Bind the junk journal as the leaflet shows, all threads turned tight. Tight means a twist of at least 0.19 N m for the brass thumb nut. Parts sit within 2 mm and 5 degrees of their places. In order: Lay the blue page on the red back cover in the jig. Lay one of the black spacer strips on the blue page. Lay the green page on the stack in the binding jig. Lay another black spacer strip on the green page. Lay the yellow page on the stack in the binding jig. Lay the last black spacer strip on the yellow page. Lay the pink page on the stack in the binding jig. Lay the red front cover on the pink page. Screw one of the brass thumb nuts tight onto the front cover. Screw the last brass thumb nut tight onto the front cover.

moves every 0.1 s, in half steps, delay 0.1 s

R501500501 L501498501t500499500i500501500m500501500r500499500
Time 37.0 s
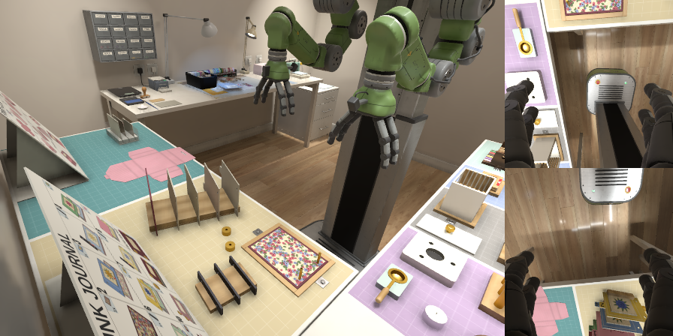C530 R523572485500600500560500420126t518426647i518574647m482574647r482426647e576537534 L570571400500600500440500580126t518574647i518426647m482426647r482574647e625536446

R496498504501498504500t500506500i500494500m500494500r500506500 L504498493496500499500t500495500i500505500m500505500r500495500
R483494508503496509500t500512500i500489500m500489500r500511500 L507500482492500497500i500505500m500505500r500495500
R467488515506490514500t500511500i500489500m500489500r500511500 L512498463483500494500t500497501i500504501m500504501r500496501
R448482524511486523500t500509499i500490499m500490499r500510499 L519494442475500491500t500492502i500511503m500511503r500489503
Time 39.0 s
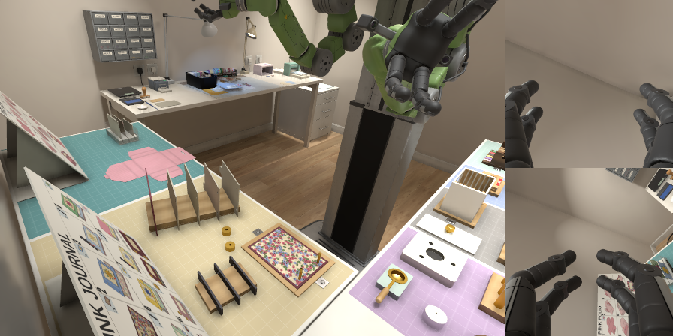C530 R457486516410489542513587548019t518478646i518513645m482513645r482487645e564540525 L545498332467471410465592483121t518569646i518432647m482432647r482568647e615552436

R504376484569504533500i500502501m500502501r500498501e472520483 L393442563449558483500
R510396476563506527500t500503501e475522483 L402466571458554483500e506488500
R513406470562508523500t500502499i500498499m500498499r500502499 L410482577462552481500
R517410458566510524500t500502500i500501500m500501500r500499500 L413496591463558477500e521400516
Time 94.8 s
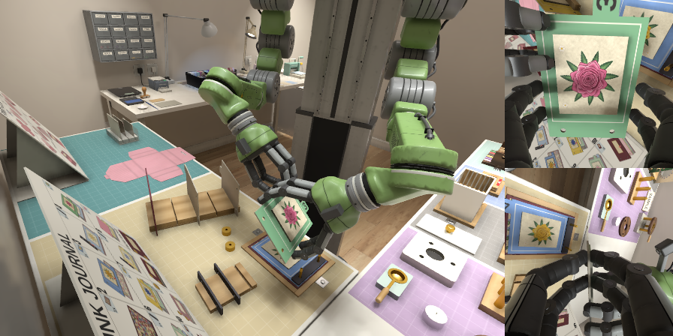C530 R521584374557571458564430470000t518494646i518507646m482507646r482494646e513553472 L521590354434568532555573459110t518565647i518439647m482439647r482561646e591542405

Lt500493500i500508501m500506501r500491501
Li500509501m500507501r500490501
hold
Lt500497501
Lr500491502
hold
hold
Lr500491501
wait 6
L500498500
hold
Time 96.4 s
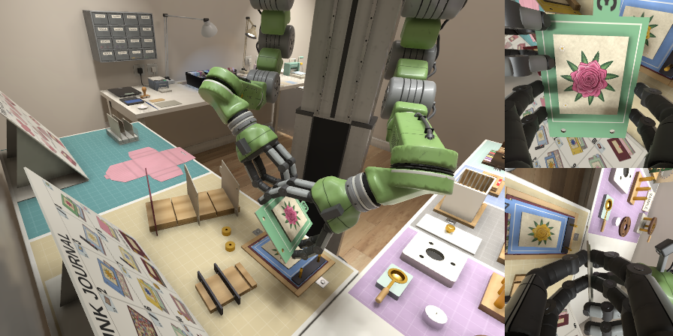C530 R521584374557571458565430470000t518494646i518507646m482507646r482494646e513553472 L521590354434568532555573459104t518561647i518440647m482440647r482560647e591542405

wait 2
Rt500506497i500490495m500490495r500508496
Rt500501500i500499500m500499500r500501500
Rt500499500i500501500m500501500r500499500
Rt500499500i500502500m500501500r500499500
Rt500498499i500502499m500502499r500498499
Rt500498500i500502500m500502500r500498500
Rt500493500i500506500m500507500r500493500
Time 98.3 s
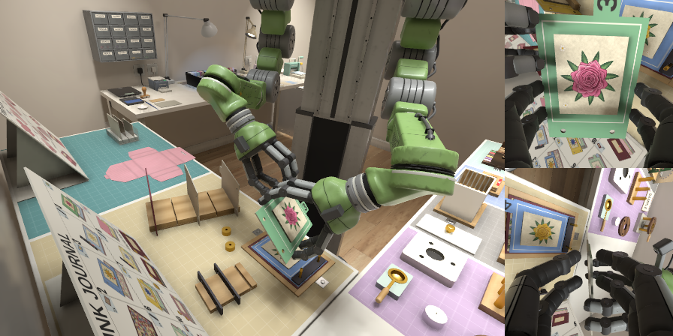C530 R519581375557571458564430470017t518484646i518517647m482516646r482483647e513552472 L521591354434568532555573459104t518561647i518440647m482440647r482560647e591542405

R477466522 L512512502500494494500
R477472518 L517520510505484485500
R482482509501496502500 L520526522508470473500
R484502498500488511500 L522532534510456461500
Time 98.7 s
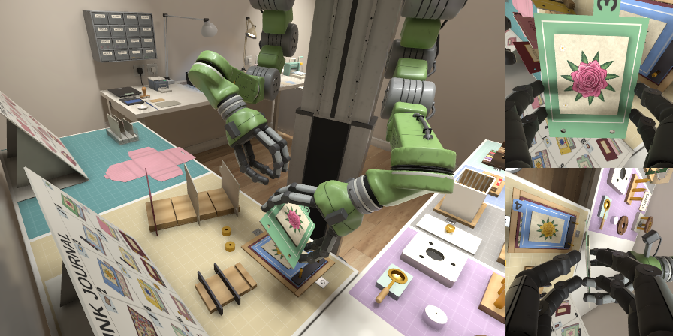C530 R515576378557571458565430470017t518484646i518517647m482516646r482483647e512550472 L524595355439574527568567469104t518561647i518440647m482440647r482560647e592542410

R478522483500476522500 L525532540511448452500
R466540469503462533500 L524536544512442450500e514498550
R455556453502450542500e480496452 L524538542512440450500e510504541
R450564445501442549500e486490456 L517540543511436452500e508506529
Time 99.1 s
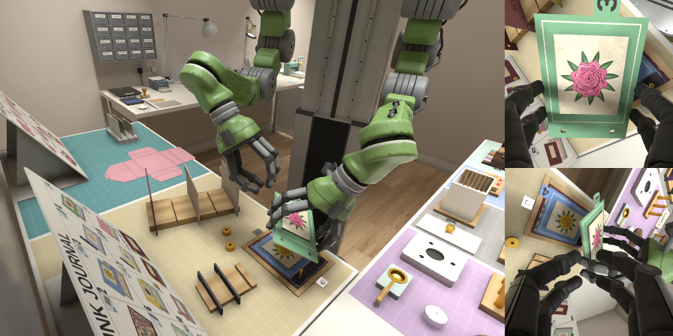C530 R507585372549583472584447490017t518484646i518517647m482516646r482483647e507549459 L530604364461591512592538508104t518561647i518440647m482440647r482560647e595542421

R449564443503436550500 L508536542505436455500
R449566443505436550500 L496532543502436456500
R450566445501438551500 L478528537498436462500
R453566452501442549500 L468526528496446469500
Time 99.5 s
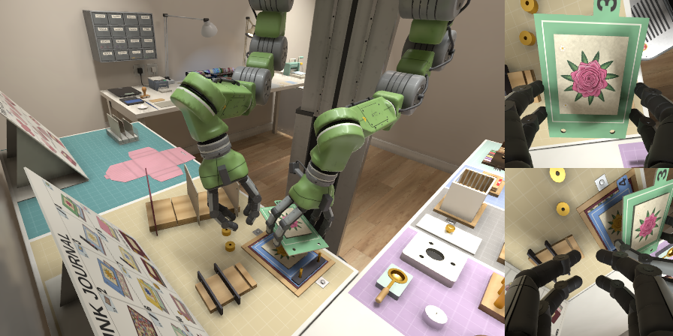C530 R496600361524597492592479532017t518484646i518517647m482516646r482483647e503546439 L530612371489599502585509552104t518561647i518440647m482440647r482560647e593541422

R460560460500450543500 L473528519497462477500
R472550475499466530500 L483524511499478487500
R487534488499482518500 L493520505
R497518497 L499512503
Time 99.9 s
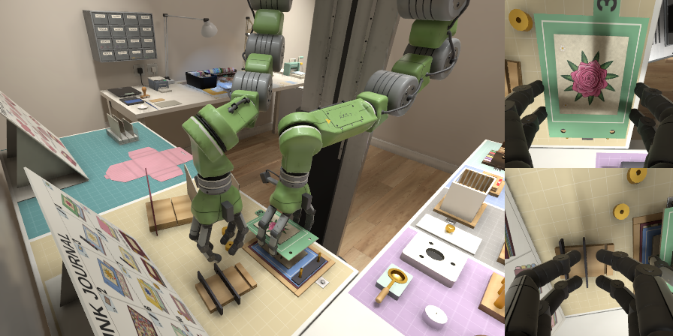C530 R488611354504600498583498556017t518484646i518517647m482516646r482483647e504547431 L526617374500600499574500567104t518561647i518440647m482440647r482560647e587541419

R500506500497498503500e502500499 Le500514500
hold
hold
hold
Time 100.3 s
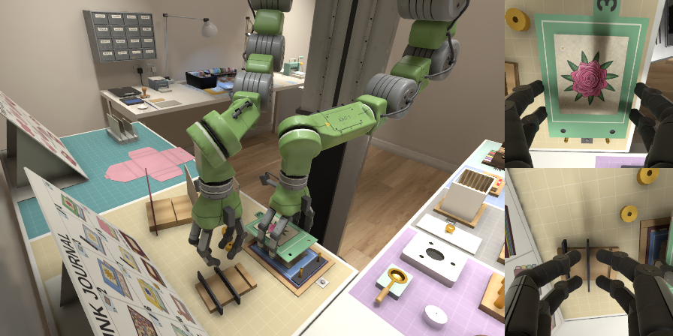C530 R488611354502600497582500557017t518484646i518517647m482516646r482483647e505547431 L526618374500600499574500567104t518561647i518440647m482440647r482560647e587543419

R501500502
hold
R499500503
hold
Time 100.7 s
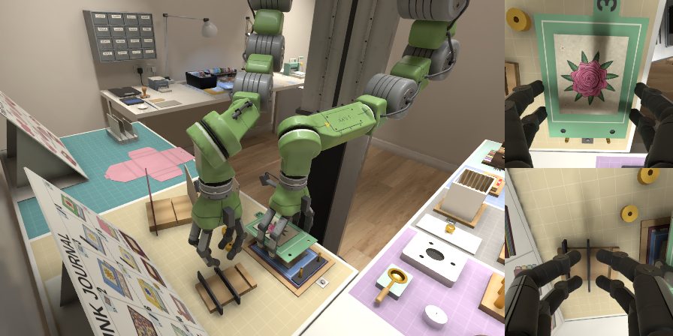C530 R488612354502600496582500557017t518484646i518517647m482516646r482483647e504547432 L526618374500600500574500567104t518561647i518440647m482440647r482560647e587543419

hold
hold
R501504502 L505500496
R501512502 L511500489502500499500
R503520501500502500500 L518500482
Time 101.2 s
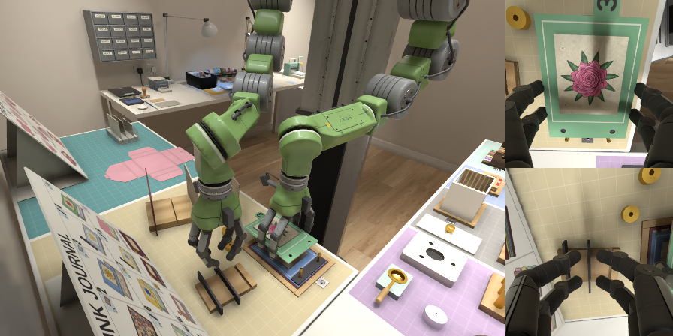C530 R488613354502600497582500557017t518484646i518517647m482516646r482483647e504548431 L527618373500600500574500567104t518561647i518440647m482440647r482560647e587543419

R502526499 L525502477503498501500
R503530501 L523504478
R503530501 L518504482
R501528502 L510504492
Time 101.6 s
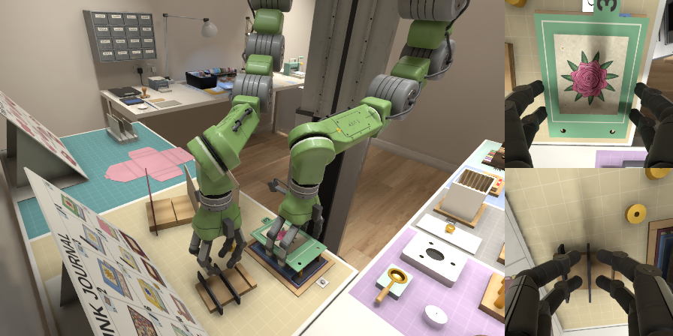C530 R488620354502600497583500556017t518484646i518517647m482516646r482483647e504549431 L531619368499600501574499567104t518561647i518440647m482440647r482560647e588543418

R499526503501500502500 L504506498
R502520504 L501510502
R501510502 L501512502
R501504502 L501512502
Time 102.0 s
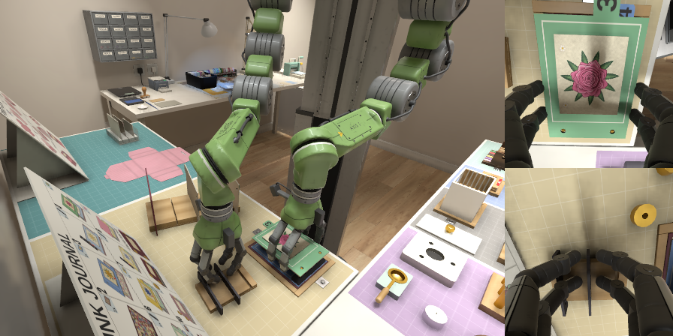C530 R488624354502600497583500556017t518484646i518517647m482516646r482483647e504549430 L532621367500600501574499567104t518561647i518440647m482440647r482560647e588544418

L501510502
L501506502
L501502502
hold
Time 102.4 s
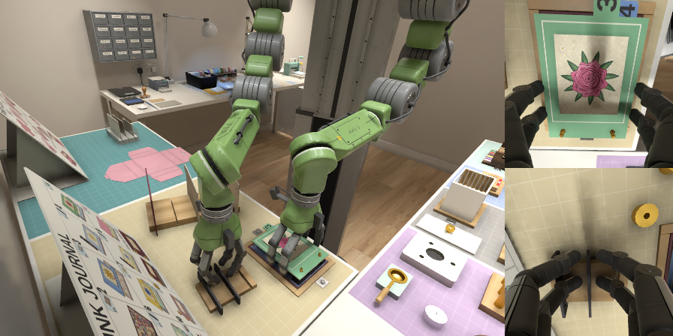C530 R488624354502600497583500556017t518484646i518517647m482516646r482483647e504549430 L532623367500600501574499567104t518561647i518440647m482440647r482560647e588545417

hold
Rt500502500i500497500m500498500r500503500 L501504502
Rt500504500i500495500m500496500r500505500 L501508502t500498500i500506501m500506501r500494501
Rt500504500i500495500m500496500r500506500 L501512502t500499500i500502500m500502500r500498500
Rt500504500i500495500m500496500r500506500 L501512502t500501500i500499500m500499500r500501500
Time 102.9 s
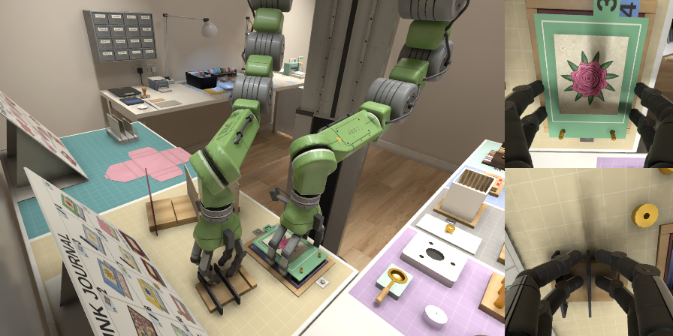C530 R488624354502600497583500556011t518486646i518513647m482514646r482487647e504549430 L532624367500600501574499567105t518561647i518440647m482440647r482560647e588545417

Rt500504500i500495500m500496500r500506500 L501508502t500501500i500498500m500498500r500501500
Rt500504500i500495500m500496500r500506500 L501502502t500502500i500498500m500498500r500502500
Rt500504500i500495500m500495500r500505499 Lt500503500i500498500m500498500r500502500
Rt500504500i500499499m500495500r500501499 Lt500506500i500494500m500495500r500506500
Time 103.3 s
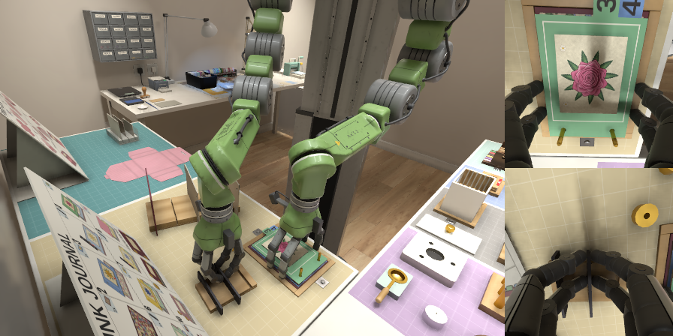C530 R488624354502600497583500556002t518491646i518509647m482510647r482492648e504549430 L532626367500600501574499567109t518563647i518438647m482438647r482562646e588546417

Rt500504498i500492496m500493497r500509496 L501498502t500509500i500490500m500490500r500510500
Rt500508495i500485492m500487493r500517492
R501498502t500512493i500479489m500481489r500523488 L501496502i500495500
R501494502i500480490m500482490r500521489 L501492502
